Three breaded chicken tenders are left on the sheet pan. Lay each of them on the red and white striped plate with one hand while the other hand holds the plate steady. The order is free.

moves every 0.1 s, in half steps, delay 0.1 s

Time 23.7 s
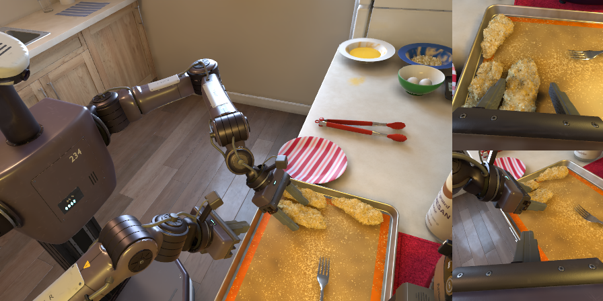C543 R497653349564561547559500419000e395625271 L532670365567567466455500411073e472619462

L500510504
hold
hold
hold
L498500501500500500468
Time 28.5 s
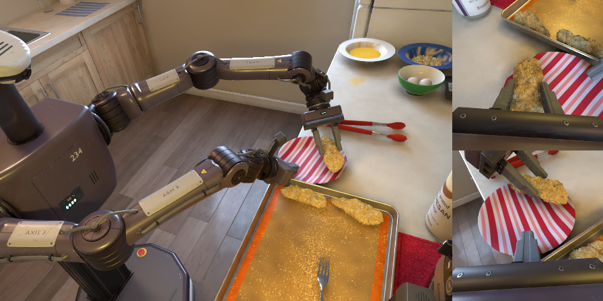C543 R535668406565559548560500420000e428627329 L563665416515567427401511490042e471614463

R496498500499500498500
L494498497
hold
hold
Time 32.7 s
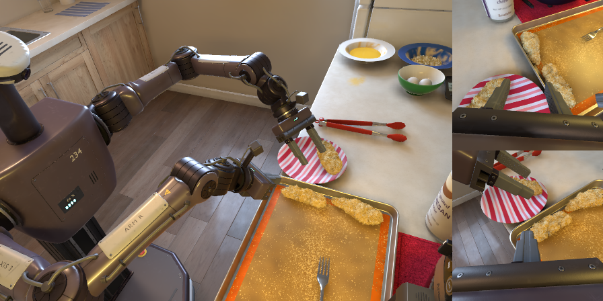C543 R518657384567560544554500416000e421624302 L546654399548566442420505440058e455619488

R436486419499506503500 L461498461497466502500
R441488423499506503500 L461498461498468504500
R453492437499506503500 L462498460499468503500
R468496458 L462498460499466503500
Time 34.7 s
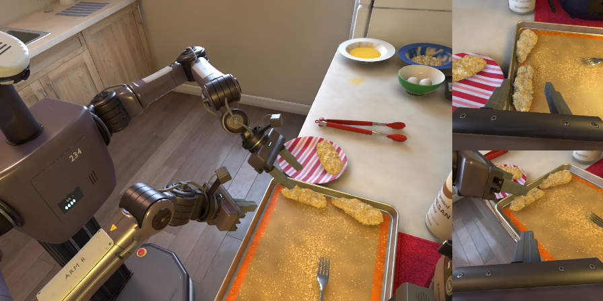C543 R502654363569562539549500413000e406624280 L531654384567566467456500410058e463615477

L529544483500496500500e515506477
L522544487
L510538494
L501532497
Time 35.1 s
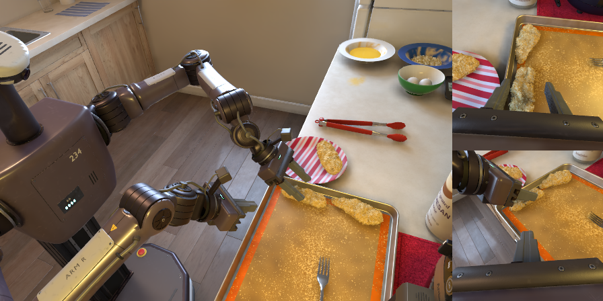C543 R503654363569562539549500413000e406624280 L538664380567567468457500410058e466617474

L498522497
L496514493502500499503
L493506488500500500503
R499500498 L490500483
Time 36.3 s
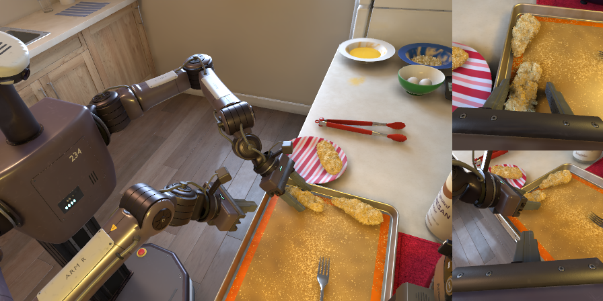C543 R502654363569562539549500413000e406624280 L538671379568566468457500410061e467620473

L497498499500500500469
hold
hold
hold
hold
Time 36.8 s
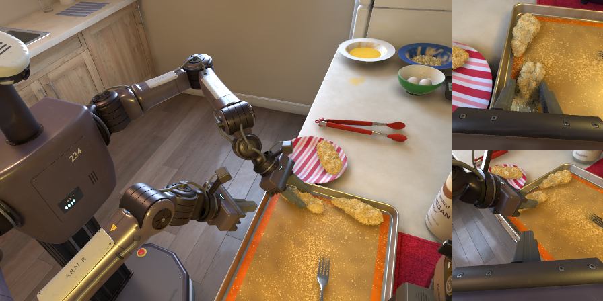C543 R502654363569562539549500413000e406624280 L538671379568566468457500410033e467620473

L496496498
L496488498
L497476499
L497456499
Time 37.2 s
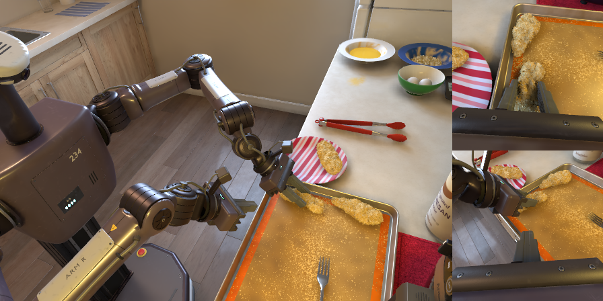C543 R503654363569562539549500413000e406624280 L538671379567566468457500410032e467619473

L497444499
L497452499
L497468499
L497484499
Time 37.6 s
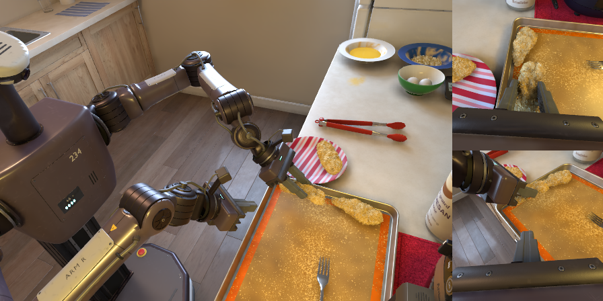C543 R502654363569561539549500413000e406624280 L538661379567566468457500410031e467617472

L497494499
hold
hold
L500496507502506499500
R498498501 L504496519502514499500
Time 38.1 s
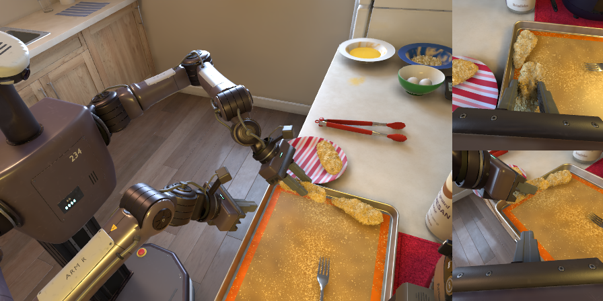C543 R503654363569562539549500413000e406624280 L538659379567566468457500410031e467616472

R503500510 L509494532500524500500
R510500522 L513494541498532501500
R525502539 L513494546500534500500
R537504555498502501500 L513494546500536500500
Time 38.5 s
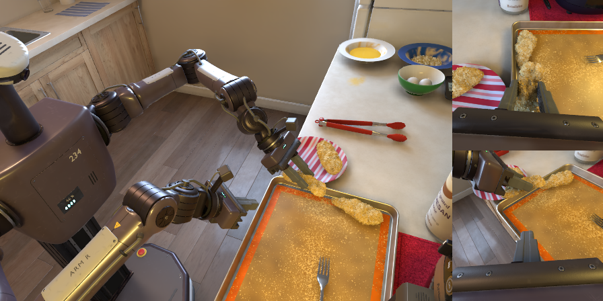C543 R504654365568562539549500413000e408624282 L540659385561567457443500418031e462618480

R545506569 L514494543500536500500
R550506577 L512494544500534500500
R551506579500500500500 L512494544500534500500
R551504579 L510492545500536500500e498490501
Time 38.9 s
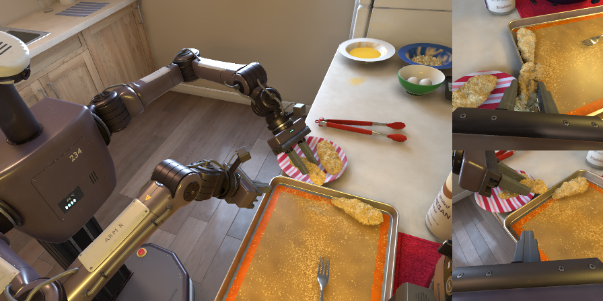C543 R514656380568563538549500413000e419623297 L543658395548567443423500436031e456620486

R550506577500500500500 L510492545500536500500
R548508574 L510492545500534500500
R542514559 L509496543500534500500
R531526540 L509496543502534499500
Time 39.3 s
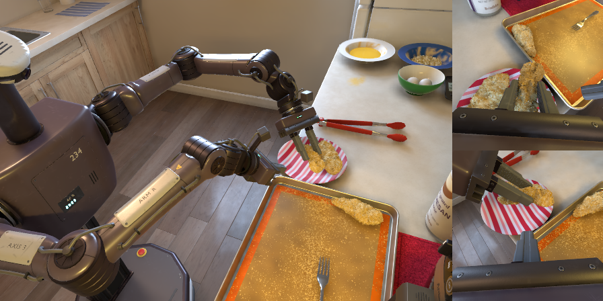C543 R526658397568563538549500413000e427621317 L547657405531567432409500459031e457618486

R522536522 L508500537502532499500
R515538510 L506504529500526500500
R509532504 L503512517500516500500
R502524503 L500518507500508500500
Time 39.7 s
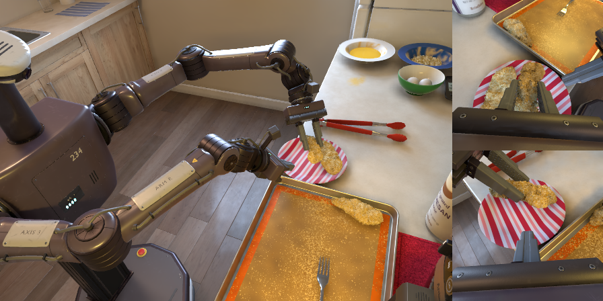C543 R532665404568563538549500413000e428624327 L549658414514567427402500481031e462614478

R497516502 L496524500
R496512498500500500500 L497524495
R496506498 L496524493502500499500
L497524495
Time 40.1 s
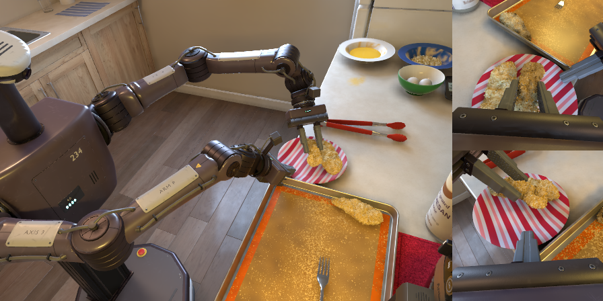C543 R533669404568563538549500413000e428626328 L550663415511567426401500484031e464615476

L498524497
L496524498
L496520498
L497518499
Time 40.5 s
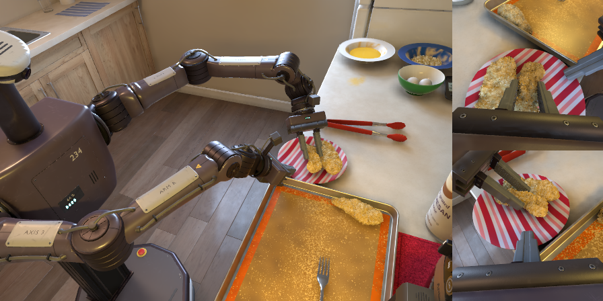C543 R533669404568562538549500413000e428626328 L550668414511567427401500485031e464617477

L497508499
R495504496
L497502499500500500500
hold
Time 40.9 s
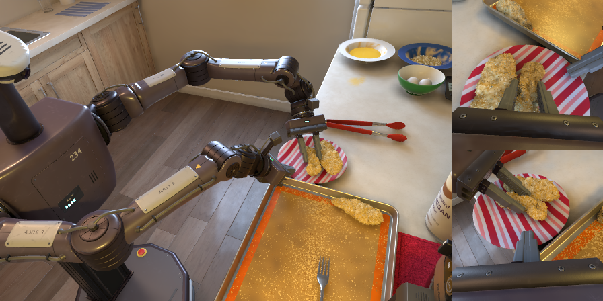C543 R533669404568562538549500413000e428626328 L550671414512567427401500485031e464619477

L497500499500500500514
hold
hold
hold
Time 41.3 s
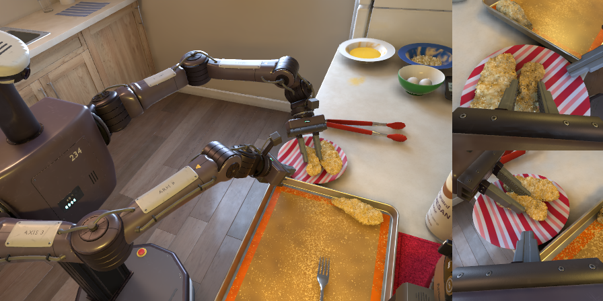C543 R533669404568562538549500413000e428626328 L550671414512567426401500485033e464619477

hold
L498490501
L497476502
L496458505
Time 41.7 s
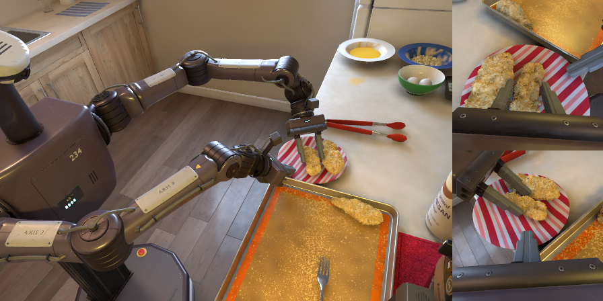C543 R533669404568562538549500413000e428626328 L550670414512567426401500485045e464618477

L494446506
L495438503500496500500
R494502494 L499440494500492500505
R492492495 L508460467500482500500
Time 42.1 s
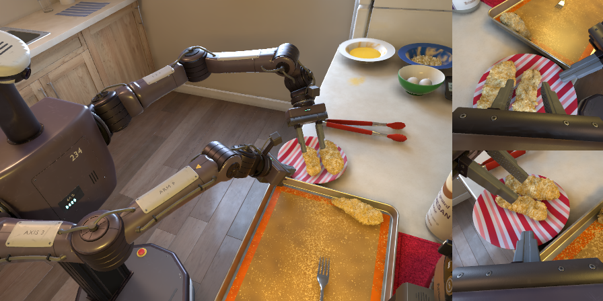C543 R533669404568562538549500413000e428626328 L550661416512567426401500484045e463614477

R489480493 L516482440500472500509
R481456483 L518494429499468498500
R471440471 L519492426499466498512
R457450447 L519494426497466499500
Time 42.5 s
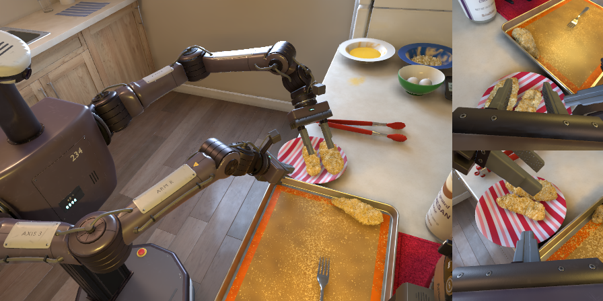C543 R531665403568563538549500413000e428624325 L553655405525567430406500466054e463616478

R449472426 L517496427496466498504
R447484415502500499500 L518498429499466498500
R446486413 L519498431499466498504
R445488414 L519498431499466498500
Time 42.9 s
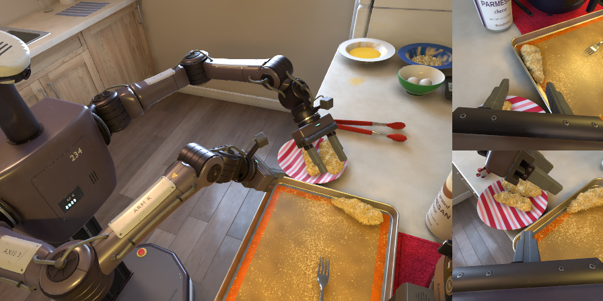C543 R522657388568562538549500413000e423622306 L558654389543566438418500443061e466617474

R446488416 L518498432499466498504
R449488421500500500500 L516496433499468498500
R455490431 L515498438499470498500
R467492452 L512498453499476498500
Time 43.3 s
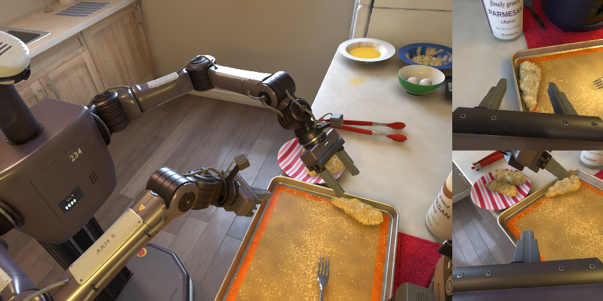C543 R511655370569562538548500413000e413623288 L563654374558565450435500424069e471617463

R480496470 L506498471499484498500
R488498488 L503498489
R495498499 L498498497500498500500
hold
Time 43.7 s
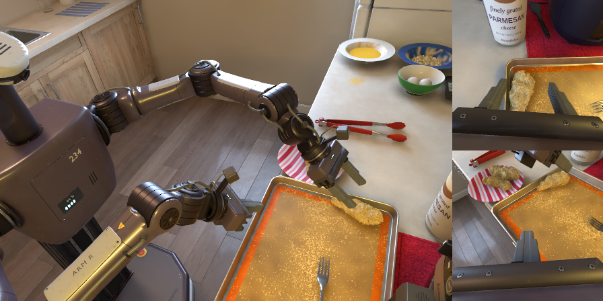C543 R506654362569562538548500412000e408624282 L565654367564564458445500417069e474616455

hold
L502508496
L510520489
L518536483
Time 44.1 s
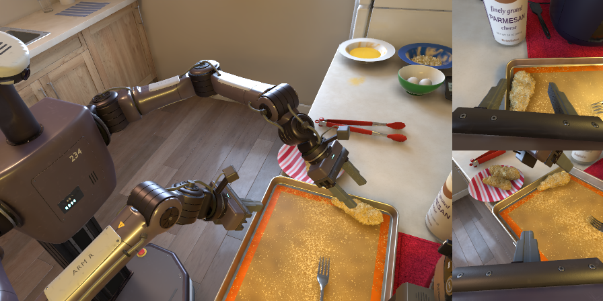C543 R506654363568562538548500413000e408623282 L566655367564564458445500416069e474616454

L523544480
L517544485e506512471
L507538491
L500528496
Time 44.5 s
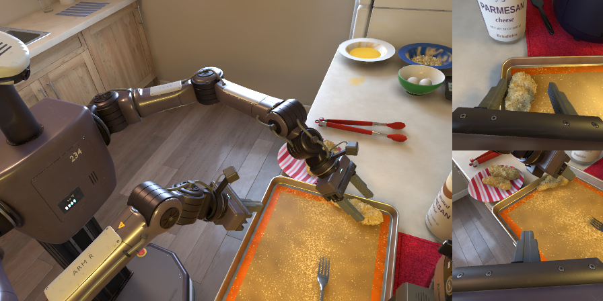C543 R506654363568562538548500413000e408624282 L570663363564564458445500416069e475619449

L498522497
L494512494
L490504487
L485500483
